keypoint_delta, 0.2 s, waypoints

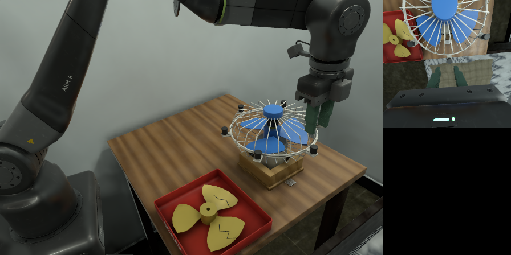R 241 340 481, 0 100 0, 86 0 51, 33. Camera 571, -6 55 83, 99 11 0

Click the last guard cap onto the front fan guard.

R476459474468499481533500520
